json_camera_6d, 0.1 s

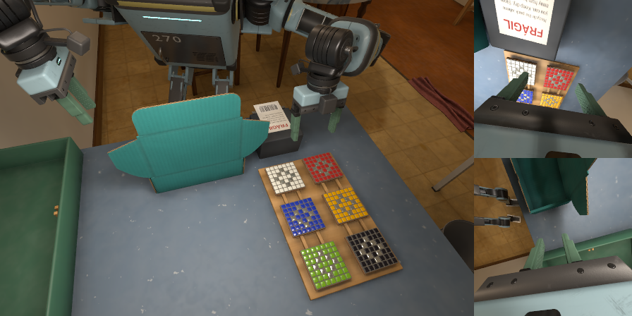R -300 -94 526, 19 57 80, 20 78 -60, 35. L 192 -68 662, 5 74 67, 96 -22 18, 93. Base. Camera 1404, 2 -59 -81
{"right": {"position": [-0.300, -0.094, 0.526], "rotation": [0.962, -0.271, -0.032, 0.199, 0.778, -0.596], "gripper": 0.035}, "left": {"position": [0.192, -0.068, 0.662], "rotation": [-0.276, -0.631, 0.725, 0.960, -0.219, 0.176], "gripper": 0.093}, "base": [0.000, 0.000, 0.000]}

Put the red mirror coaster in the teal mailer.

{"right": {"position": [-0.300, -0.094, 0.526], "rotation": [0.962, -0.271, -0.032, 0.199, 0.778, -0.596], "gripper": 0.035}, "left": {"position": [0.213, -0.039, 0.657], "rotation": [-0.285, -0.630, 0.722, 0.957, -0.226, 0.181], "gripper": 0.100}, "base": [0.000, 0.000, 0.000]}
